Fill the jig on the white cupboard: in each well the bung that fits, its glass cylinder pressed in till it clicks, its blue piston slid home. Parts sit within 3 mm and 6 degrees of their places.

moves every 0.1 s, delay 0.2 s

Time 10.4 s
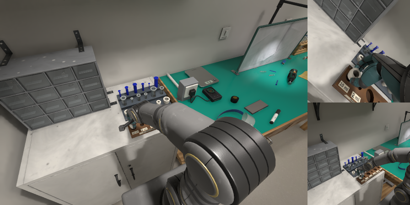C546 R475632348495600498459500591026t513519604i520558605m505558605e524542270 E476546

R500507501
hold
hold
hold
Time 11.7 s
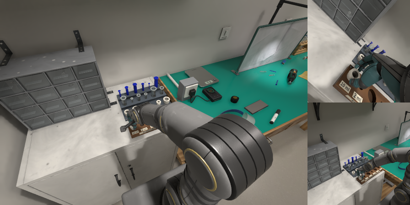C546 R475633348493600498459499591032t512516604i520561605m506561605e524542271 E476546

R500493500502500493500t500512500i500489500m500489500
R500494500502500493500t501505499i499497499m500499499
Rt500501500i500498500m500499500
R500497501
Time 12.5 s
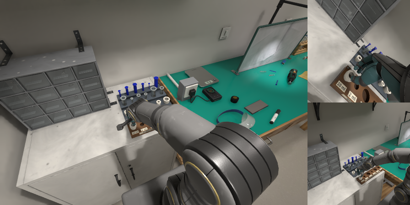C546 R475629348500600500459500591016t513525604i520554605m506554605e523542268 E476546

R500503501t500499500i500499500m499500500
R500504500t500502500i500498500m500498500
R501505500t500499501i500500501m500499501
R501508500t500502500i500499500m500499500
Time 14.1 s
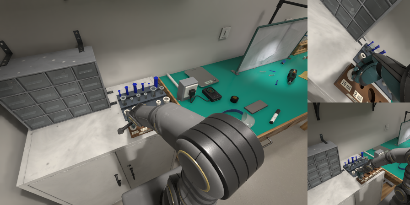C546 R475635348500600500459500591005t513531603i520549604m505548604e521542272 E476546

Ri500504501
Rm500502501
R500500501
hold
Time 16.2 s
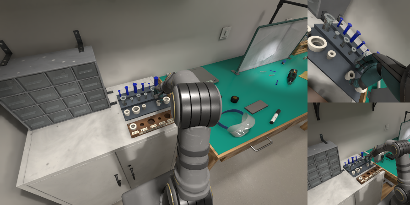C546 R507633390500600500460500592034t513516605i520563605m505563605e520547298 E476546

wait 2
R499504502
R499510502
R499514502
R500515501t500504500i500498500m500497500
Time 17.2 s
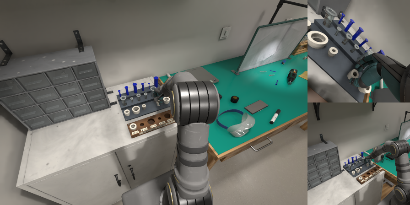C546 R507638390500600500460500592029t513519605i520561605m505560605e521548301 E476546

Rt500499500i500495500m500497500
R500499500i500493500m500500499
R499493497t500501499i500497499m500499499
R496485492t500507498m500497499
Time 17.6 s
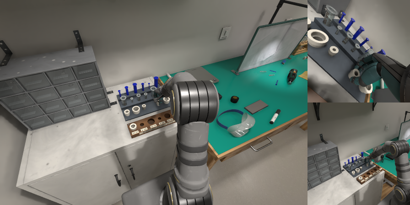C546 R507638390500600500460500592022t513522605i520556606m505556606e521549302 E476546

R488477479t501509498
R480474466t501507499
R473476453i500498499
R470481447i500497499m500497499
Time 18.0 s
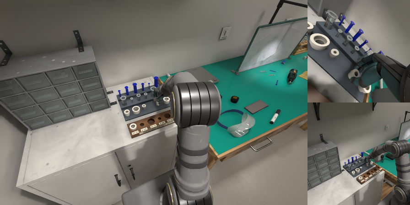C546 R506635388500600500460500592020t513522604i520555605m505555605e520547298 E476546

R468487444t500506499m500496499
R467492444t500507499i499496500
R469499447
R473504453
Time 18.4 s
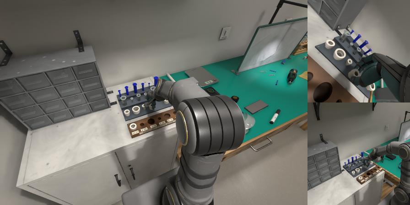C546 R496628372500600501460499592020t513523604i520555605m505555605e522542282 E476546

R481509465
R487511479
R494509490
Rt500505499i500498499m500497499
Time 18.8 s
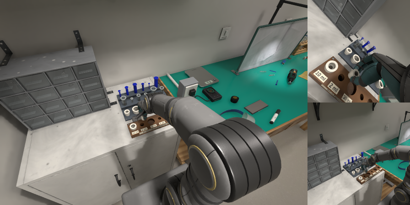C546 R487628355500600501460499592019t513523605i520555606m505555605e525542270 E476546

hold
hold
hold
hold
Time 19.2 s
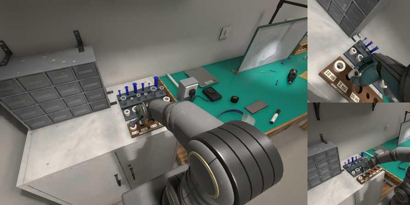C546 R485631353500600500460500592019t513523605i520555605m505555605e525542269 E476546

hold
R500500502
hold
hold
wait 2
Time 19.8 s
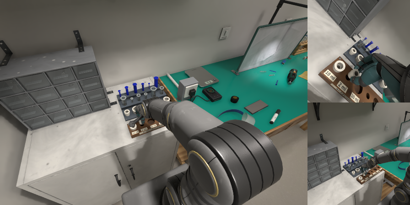C546 R485631353500600500460500592020t513523605i520555605m505555605e525542269 E476546

R500503500502500496500
R499506500503500492500
R499509500503500492500
R499509500
R500509501
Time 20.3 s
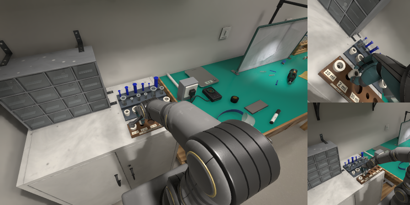C546 R485631353503600502460500592020t513523605i520555605m505555605e524542269 E476546

R501508501
hold
hold
Rt501506499
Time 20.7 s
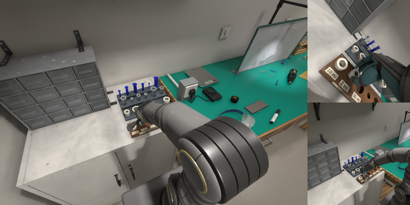C546 R485634353508600503460500592020t513523605i520555605m505555605e522542271 E476546

Rm500496498
Rt501507498
hold
Rt500503500i500499500m500498500
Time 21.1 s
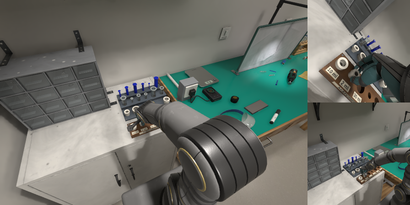C546 R485635353508600503460500592019t513522605i520555605m505554605e522542271 E476546

R500501501t500500501i500499500m500500501
Rt500499500i500501500m500501500
Rt500499500i500502500m500502500
R500497501t500498500i500503500m500503500
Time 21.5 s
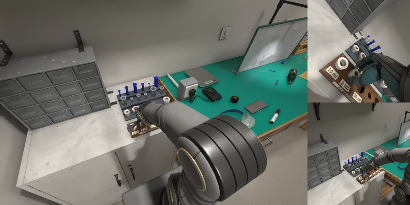C546 R485635353508600503460500592021t513522605i520555605m506555605e522542271 E476546

R500491501t500497500i500503500m500503500
R500487501t500494499i500506500m500506500
R501487500
R501489500499500502500t500508500i500494500m500495500
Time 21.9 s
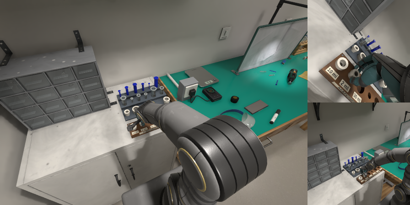C546 R485634353508600503460500592026t513519605i520558605m506558605e522542271 E476546

R502492500498500506500t500507500i500494500m500495500
R502494501497500508500t500506500i500494500m500495500
R502495501t500506500i500494500m500495500
Ri500494500m500495500
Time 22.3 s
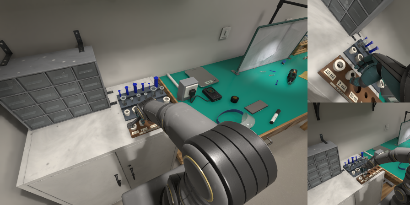C546 R486630353506600502460500592023t513521605i520556606m506557605e524542268 E476546

Rt500505500i500494500m500494500
Rt500506500i500493500m500494500
Rt500506500i500494500m500494500
R500501500t500506500i499493500m500494500
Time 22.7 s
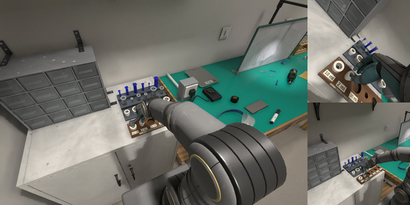C546 R486629353500600501460500592011t513527605i520550606m506551606e525542268 E476546

R500502500t500506499m500494499
R500504501i499496499m500498499
R500505501t500508497i499496498m499496498
R500507501t500507498m499497499
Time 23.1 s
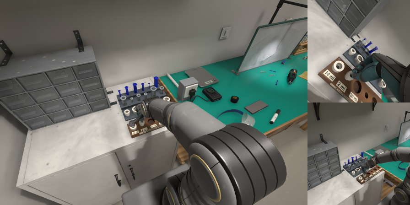C546 R486629353500600501460500592000t513534605i520543606m506544605e525542268 E476546

R500508501t500504499i500498499m500498500
R500510501
R500511501m500499499
R501512500
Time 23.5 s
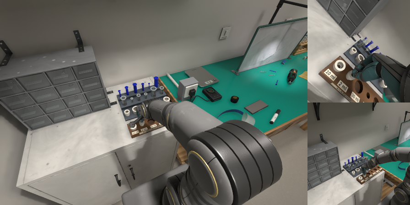C546 R486631353500600500460500592000t512536604i520542605m505542605e525542269 E476546

R501514499t501507497i498496498m500497498
R501513499t501510496i498495498m500496498
R501511499
R501506499
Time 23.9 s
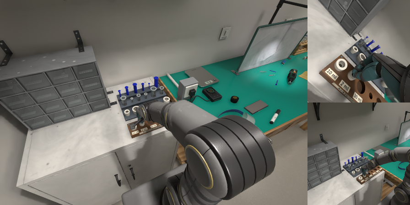C546 R486634353500600501460499592000t512536604i520541605m505542604e524542272 E476546

R501502500
R501496500t501508497i499497499m499498499
R501490500t501502499i500501500m500501500
R500487501t500495500i501508501m500506500
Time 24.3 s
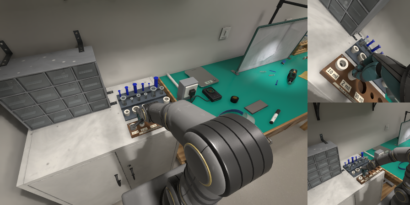C546 R485635353500600501460499592000t512536604i520541605m506542604e524542272 E476546

Rt500493501i501507500m500507501
Ri501506500m500505501
Ri499503500
Ri499501500
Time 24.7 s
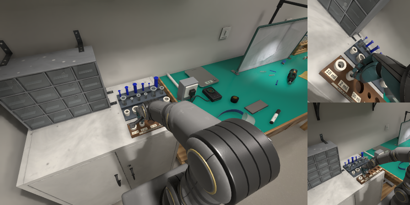C546 R486632353500600501460500592001t512533604i521547605m505547605e525542270 E476546

hold
R500499502t500498500i500502500m500502500
R497498509t500492500i500507500m500508500
R493496518t500487500i500513500m500513500
R487494535t500483500i500516500m500516500
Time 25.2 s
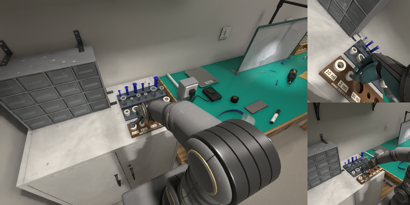C546 R486632353500600501460500592007t512529605i520549605m505549605e525542270 E476546

R482493549t500485500i500515500m500514500
R480496556m500509500
R480501554
R485507540
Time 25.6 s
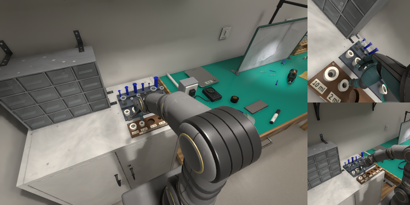C546 R482630362500600500460500592041t512513605i520566605m505566605e522542278 E476546

R491511525
R496509511
R499505504
hold
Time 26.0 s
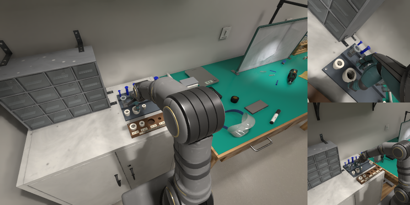C546 R477631376501600500460500592049t512508605i520571605m505570605e517545291 E476546

hold
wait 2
R500505501
R501510500
R501515500
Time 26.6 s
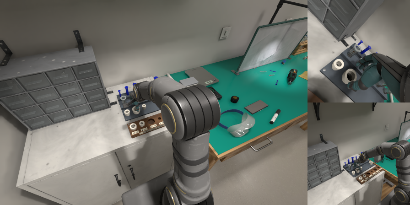C546 R476633377500600500460500592050t512508605i520571605m505570605e516545293 E476546

R501515500t500503500i500497500m500497500
R500512501t500505500i500495500m500495500
R500508501i500495500m500495500
Rt500504500i500495500m500495500
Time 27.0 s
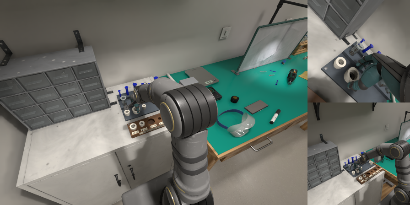C546 R476636377500600500460500592049t512509605i520570605m505570605e516546294 E476546

Rt500504500i500495500m500495500
Rt500504500i500495500m500495500
R500499500t500501500i500499500m500499500
R502493498t501505499i500499500m500498499
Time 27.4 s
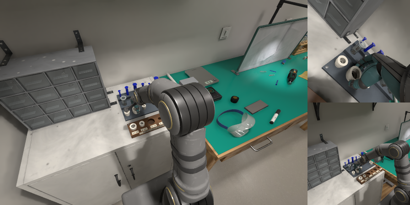C546 R476639377500600500460500592039t512513605i520564605m505564605e515546296 E476546

R505486496t501508499i500498500m500498499
R515477487t501509499i500496500m500496499
R525472477i499495499m500495499
R535474467t500507499
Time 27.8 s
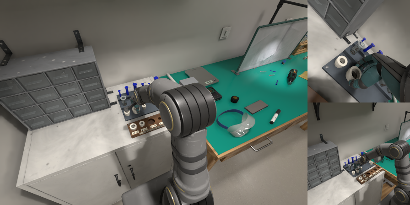C546 R477637377500600501460500592036t513514605i520563606m505563605e516546294 E476546

R541480462
R540491462499499500500
R537499466
R526507476
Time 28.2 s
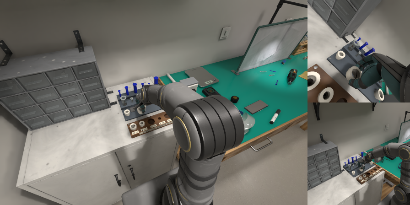C546 R486629368500600501460499592034t513515605i520562605m505561605e521542281 E476546

R517510485
R508509494
hold
hold
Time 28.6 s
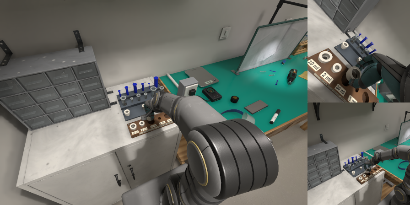C546 R495629359500600501459499591033t513516605i520561605m505561605e525542270 E476546

hold
hold
R500503501
R500506501
R500509501
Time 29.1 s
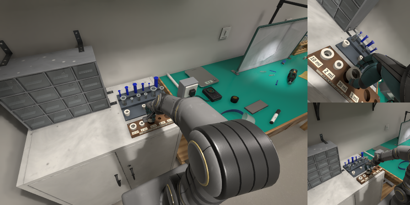C546 R497631358500600500459500591033t513516605i519561605m505561605e525542270 E476546

R500510501
R501509501
R500508501
R500505501
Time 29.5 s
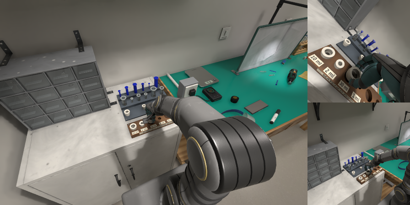C546 R497633358500600500459500591033t513516605i519561605m505561605e525542272 E476546

hold
Rt499507499i500497500
hold
hold
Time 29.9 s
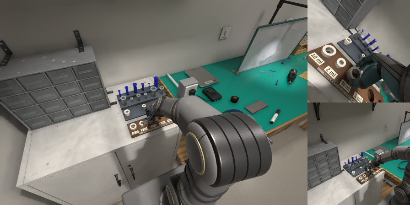C546 R497635358500600500459500591033t513516605i519561605m505561605e524542274 E476546

R500502501t500503500i500499500m500498500
Rt501500500i500500499m500499500
Rt500499500i500501500m500501500
R500499500t500498500i500502500m500502500
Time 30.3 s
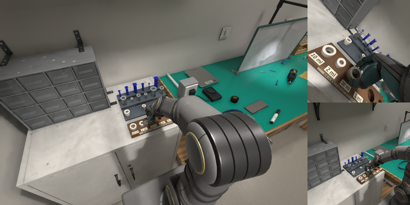C546 R497635358500600500459500591033t512516605i520561605m505561605e524542274 E476546

R500493500t500498500i500503500m500503500
R500487500t500497500i500503500m500503500
R500485501t500493500i500507500m500508500
R501488501t500504500i500497500m500497500
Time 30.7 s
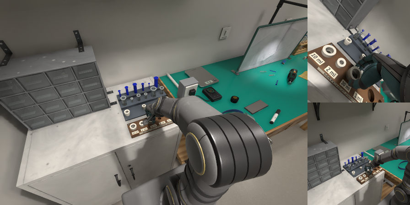C546 R497634358500600500459500591038t512513605i520564605m505564605e524542273 E476546

R501491500t500507500i500494500
R501493500t500512500i500489500m500489500
R500495500t501505499i500499500m500498499
R500497500t500501500i500499500m500498500
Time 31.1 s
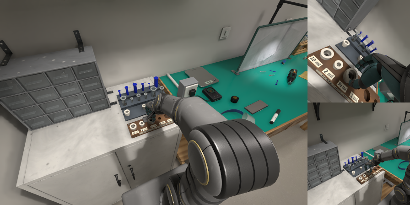C546 R497630358500600500459500591034t512516605i520562605m505562605e525542271 E476546

Rt500499500i500499500
Rt500504499i500496499m500497499
R500501501t500502500i500498500m500498500
R500502501t500502500m500499500
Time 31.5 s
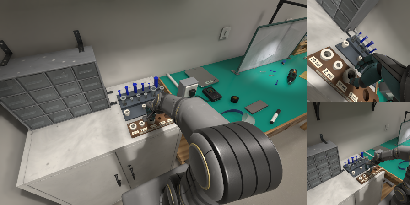C546 R497629357500600500459500591027t513519605i520559605m505559605e525542269 E476546

R500504501t500505499i500498500m500498500
R500505501t500501500i500499500m500499500
R500508501t500504499i500498499m500498499
R500510500t500498500i500501500m500501500
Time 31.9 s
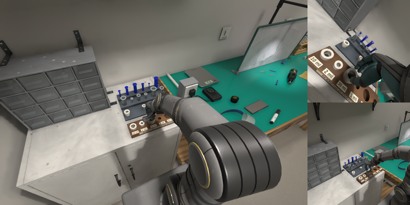C546 R497630357500600500459500591021t513523604i520556605m505557605e525542270 E476546

R500512500t500499501i500500501m500500501
R501512500t500498501i500501501
R501513500
R501514500
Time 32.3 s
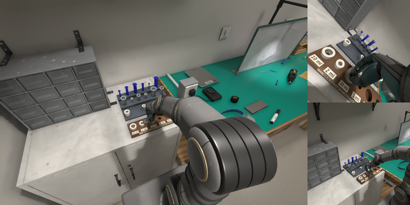C546 R497633357500600500459500591020t513524604i520556605m505556605e525542272 E476546

R501513500m500501500
Rt499498500
R500505500t499498501
R499500501t498495501i500504500m500503500
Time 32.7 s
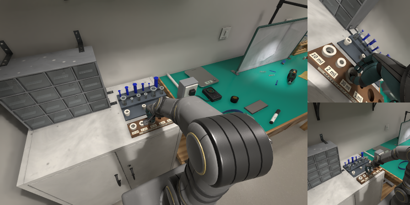C546 R497635358500600501459499591019t514524604i520556605m505556605e525542274 E476546

R500494501t498494501
R500489501i500504500
R500488500i500501500
Rt500501500
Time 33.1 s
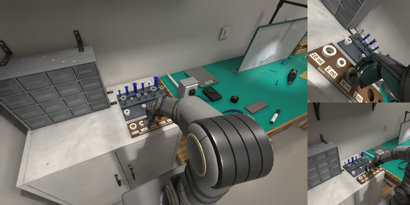C546 R497634357500600500459500591026t512520605i520559605m505558605e525542273 E476546

Ri500499500
Rm500499500
hold
hold
R497498509t500498500i500502500m500502500
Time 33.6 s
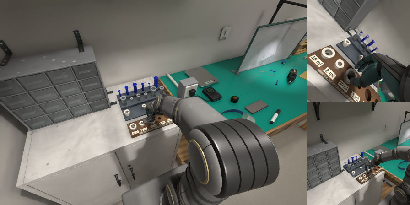C546 R497632357500600500459500591027t512520605i520559605m505559605e525542271 E476546

R493496520
R486493537m500502500
R480492550
R477495557
R478501555
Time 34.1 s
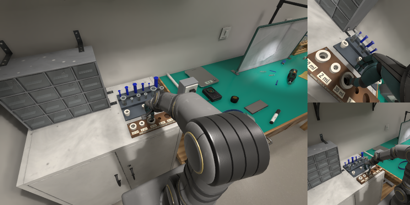C546 R495631362500600500459500591029t512518605i520560605m505560605e524542276 E476546

R483508541
R489512526
hold
R498505504
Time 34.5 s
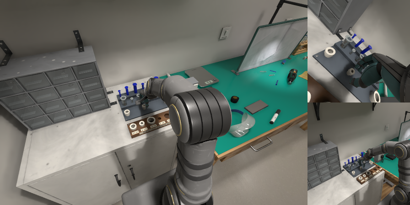C546 R489630378500600499459501591030t512518605i520561605m505560605e519545291 E476546

hold
hold
hold
hold
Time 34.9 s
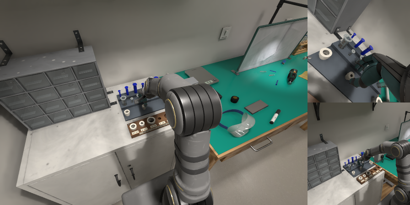C546 R487633382500600500459500591030t512518605i520561605m505560605e518546295 E476546

R501505501
R501510502
R500514502
R500515501t501505500i500498500m500497500
R500512500t501507500i500496500m500495500
